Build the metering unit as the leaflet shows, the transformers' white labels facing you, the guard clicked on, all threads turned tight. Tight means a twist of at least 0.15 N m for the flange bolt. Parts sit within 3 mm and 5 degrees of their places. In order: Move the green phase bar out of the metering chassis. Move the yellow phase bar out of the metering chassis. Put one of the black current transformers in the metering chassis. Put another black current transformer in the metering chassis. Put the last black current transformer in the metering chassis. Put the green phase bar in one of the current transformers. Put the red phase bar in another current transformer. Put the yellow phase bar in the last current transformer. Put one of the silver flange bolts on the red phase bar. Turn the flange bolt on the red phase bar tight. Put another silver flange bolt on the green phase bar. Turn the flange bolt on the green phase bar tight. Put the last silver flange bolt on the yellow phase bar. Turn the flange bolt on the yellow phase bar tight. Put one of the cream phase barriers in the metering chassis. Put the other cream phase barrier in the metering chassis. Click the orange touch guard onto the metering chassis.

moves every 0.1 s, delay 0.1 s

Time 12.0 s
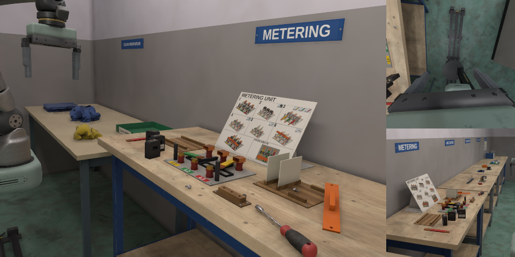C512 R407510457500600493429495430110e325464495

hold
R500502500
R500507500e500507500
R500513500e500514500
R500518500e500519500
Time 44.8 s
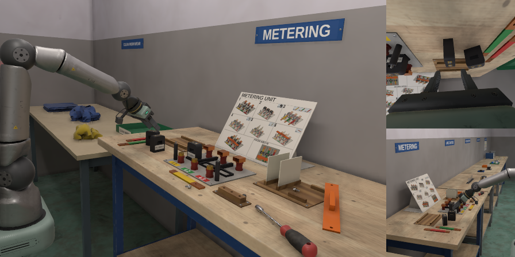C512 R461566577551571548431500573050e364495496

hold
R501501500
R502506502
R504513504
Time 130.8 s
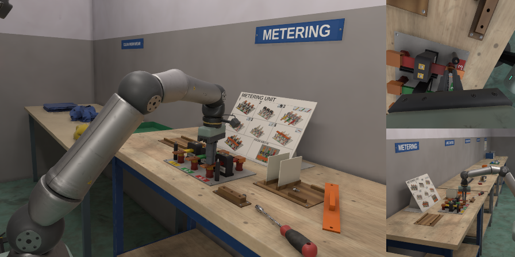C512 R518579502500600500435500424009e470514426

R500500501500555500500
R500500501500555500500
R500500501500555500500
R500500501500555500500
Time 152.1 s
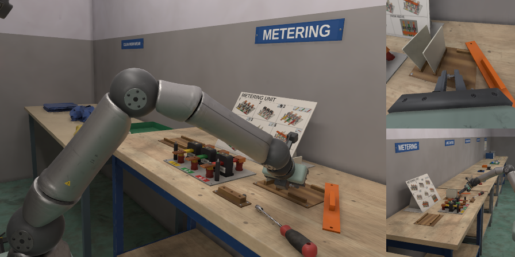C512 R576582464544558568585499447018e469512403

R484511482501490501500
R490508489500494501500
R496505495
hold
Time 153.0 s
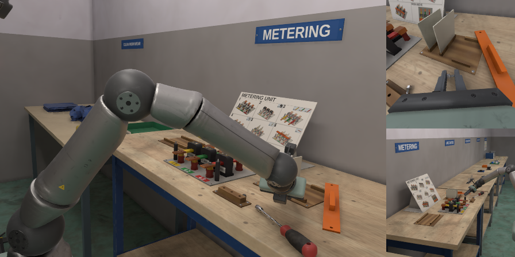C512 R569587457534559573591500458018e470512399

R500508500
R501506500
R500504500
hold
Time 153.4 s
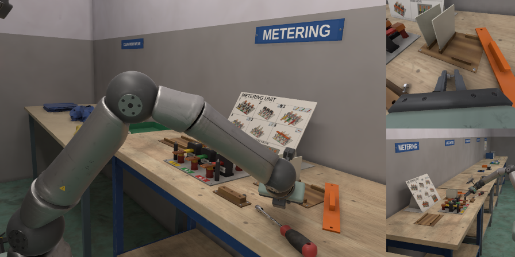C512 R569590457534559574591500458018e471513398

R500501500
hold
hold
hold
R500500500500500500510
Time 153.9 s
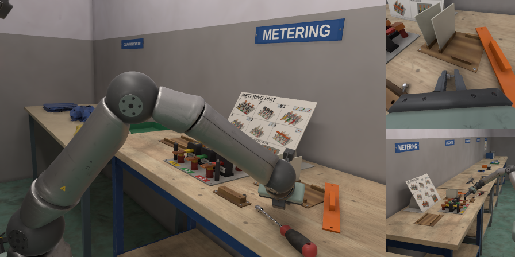C512 R569590457534559573591500458018e471513398

R500500500500500500509
hold
hold
hold
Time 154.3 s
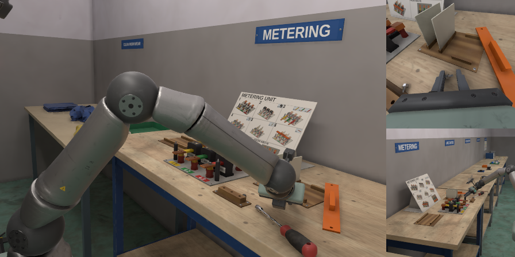C512 R569590457534559573591500458027e471513398

hold
R498492496
R496485493499499500500
R494483494494491502500
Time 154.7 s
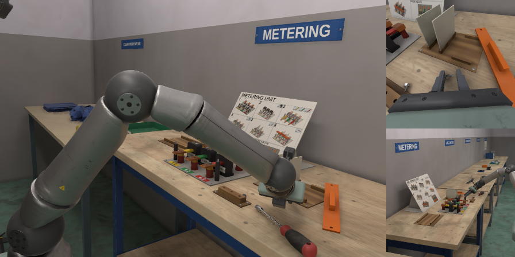C512 R569588456534559573591500458027e470513398

R493485498486482505500
R492492499477473505500
R492497500471466504497
R494500499468463501500
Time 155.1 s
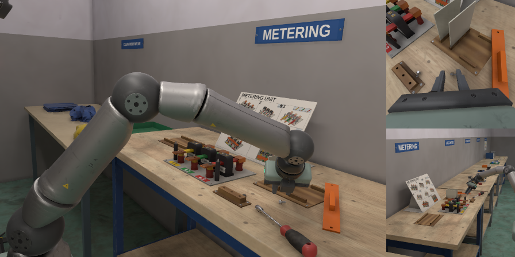C512 R565583455508578562599498489027e472514403

R495501499468463496500
R497501499469462491500
R500501500471462487500
R501501502473463483500
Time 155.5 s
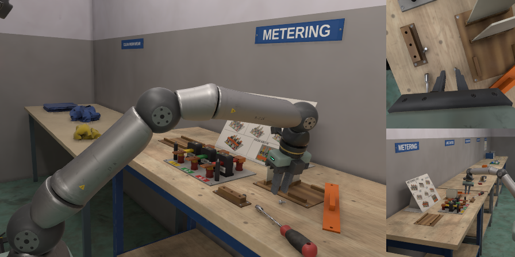C512 R564583454494599512586499552024e481522420

R503500503476464481500
R504499505482468481500
R504499505487473482500
R502499505491480486500
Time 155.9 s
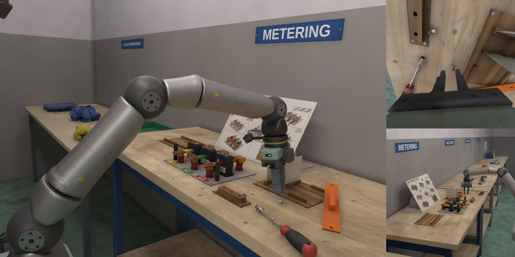C512 R566583455523596487551499586024e470514426

R501499505495487491500
R500500503498494496500
R500500501
hold
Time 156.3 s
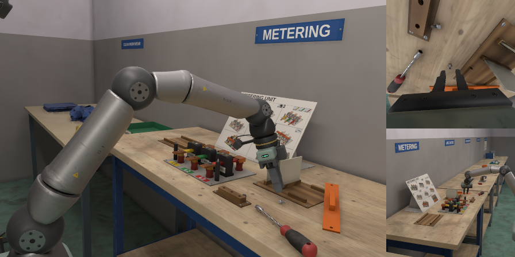C512 R566582457533593486540500592024e466511427

hold
R500503499502504505500
R501507498504507509500
R502513498503505507500
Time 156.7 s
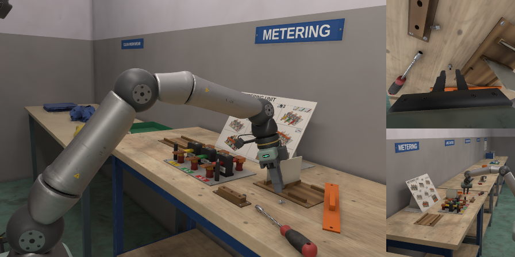C512 R566584456526596487545500589024e470514427

R502515499501502503500
R502514499
R502511499
R502508499
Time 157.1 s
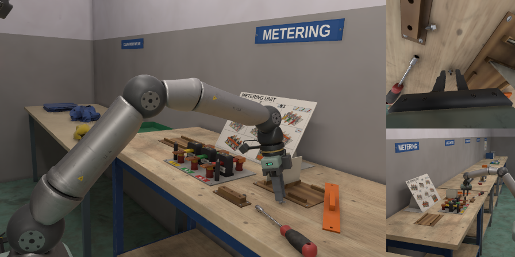C512 R567590456523597487547500588024e473516427

R502508499
hold
R500501500
R500500500500500500476
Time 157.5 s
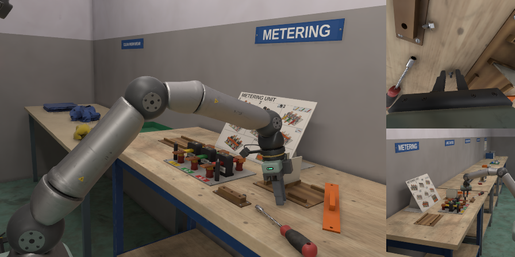C512 R568592455523597487547501588024e473516427

hold
hold
hold
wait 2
R500491500e499498496
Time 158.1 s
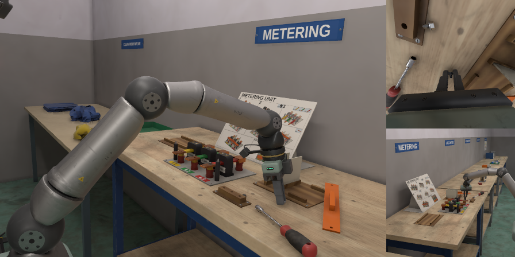C512 R568592455523597487547501588013e473517427

R498483501e497497495
R489479504501500502500
R477479511502500504500
R464482516504499507500
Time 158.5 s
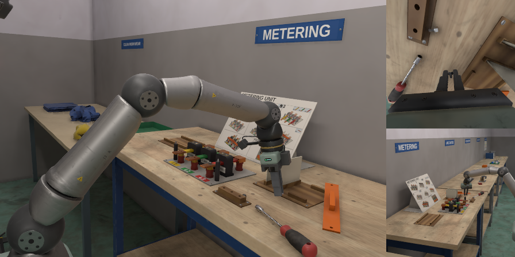C512 R563583458520597489547500588013e470514426

R453487520506499511500
R448493522507499514500
R447497523507498516500
R446501523508498517500
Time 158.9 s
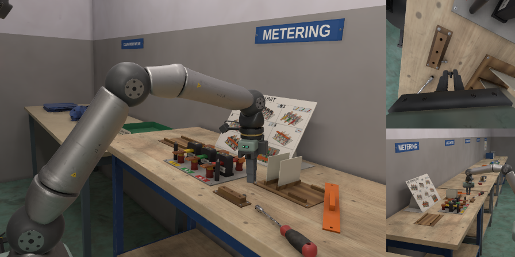C512 R541580467502600499545500589013e462508424

R446504523508498517500
R447508523507498516500
R450512522507498515500
R458514517505499512500
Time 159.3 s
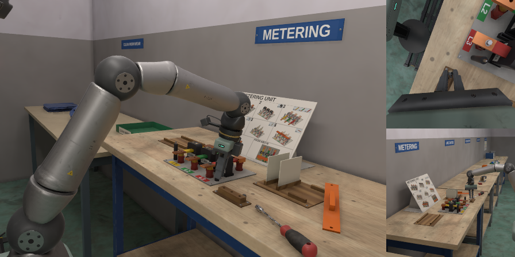C512 R518583477478597509542500591013e457505423

R466514514504500509500
R476512510503500506500
R485508506
R493504504
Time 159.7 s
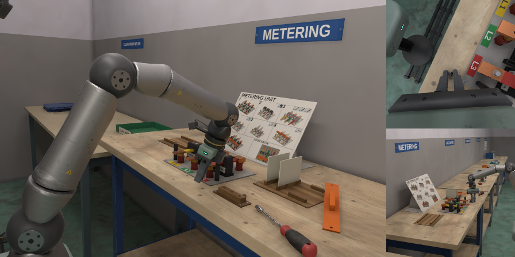C512 R507588482470594513542501591013e455505423

R498502502500499501500
hold
R501500499500500500500
R500500499
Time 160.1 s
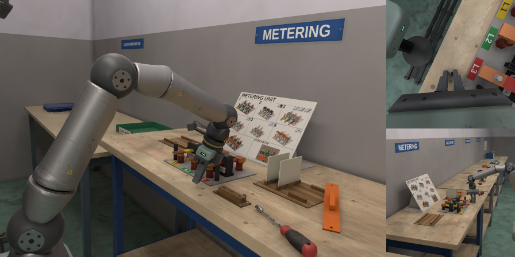C512 R506588482469594513541501591013e456505423

R500502500499501497500
R500504500498501495500
R500504500
R501505500
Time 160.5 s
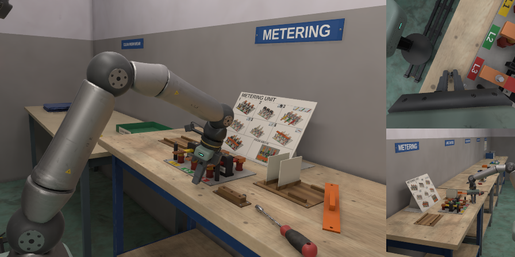C512 R506590482473596512542500591013e454504423

R500505499
R500505499
R500504500500500499500
hold
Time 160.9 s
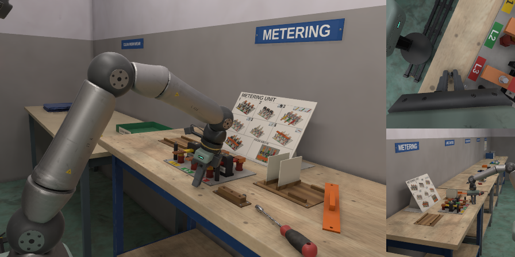C512 R506592482474596512542500591013e454504423

R500500500
hold
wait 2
R500500500500500500510
hold
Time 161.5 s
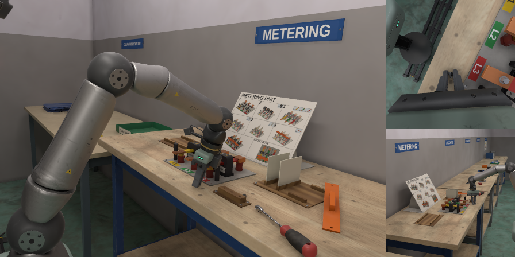C512 R506592482474596512542500591013e454504423

hold
hold
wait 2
R501493500
R502486499499500499500
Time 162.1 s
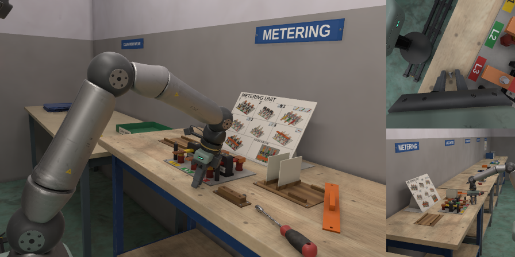C512 R506592482474596512542500591023e454504423

R501484499496500491500
R498486501492500481500
R496489501487500472500
R498493500484500466500
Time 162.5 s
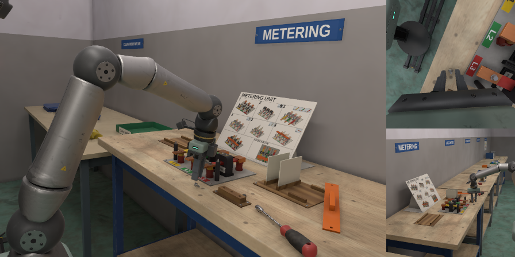C512 R506585482500600500542500591023e442500424

R498494501485500467500
R497494502488500472504
R497495502491500480500
R497496502494500487500
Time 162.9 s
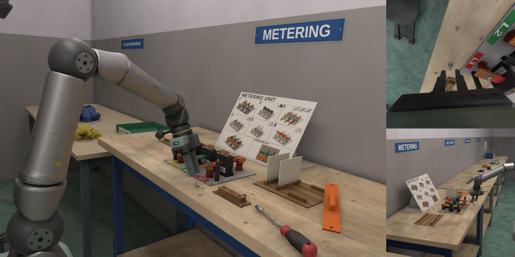C512 R505582483540590482542500591027e432497424

R499498501497500494500
hold
hold
hold
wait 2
